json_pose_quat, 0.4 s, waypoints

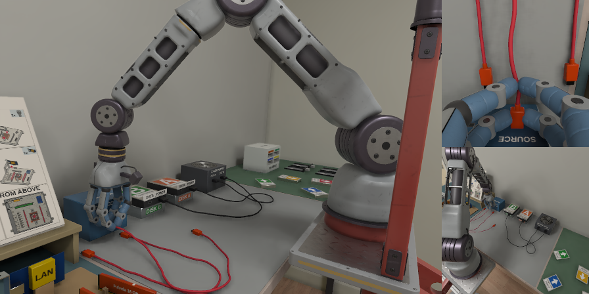R 796 292 52, 4 0 -100, -4 100 0, 0, tips 19 -4 147, 18 10 147, -18 14 146, -18 -11 146. Base. Camera 235 745 346, 50 -85 -15, -85 -52 6
{"arm": {"position": [0.796, 0.292, 0.052], "rotation": [0.018, -0.021, 1.000, 0.001], "gripper": 0.000, "thumb": [0.019, -0.004, 0.147], "index": [0.018, 0.010, 0.147], "middle": [-0.018, 0.014, 0.146], "ring": [-0.018, -0.011, 0.146]}, "base": [0.000, 0.000, 0.000]}

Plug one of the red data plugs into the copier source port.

{"arm": {"position": [0.793, 0.292, 0.052], "rotation": [0.022, -0.020, 1.000, 0.002], "thumb": [0.018, 0.023, 0.129], "index": [0.018, -0.030, 0.120], "middle": [-0.018, -0.024, 0.123], "ring": [-0.018, 0.025, 0.123]}}
